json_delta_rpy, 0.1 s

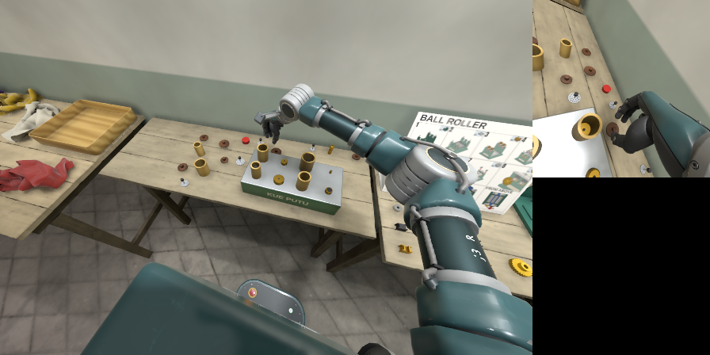R 603 191 150, -2 -1 -100, 66 75 -2, 25, tips 15 27 124, 24 67 125, 7 67 125, -10 40 66, -22 39 59. Base. Camera 122 25 619, 53 21 -82, 36 -93 0

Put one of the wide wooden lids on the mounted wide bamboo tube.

{"arm": {"position": {"x": 12.4, "y": -0.4, "z": -19.1}, "rotation": {"roll": 0.2, "pitch": -0.2, "yaw": -0.5}}}
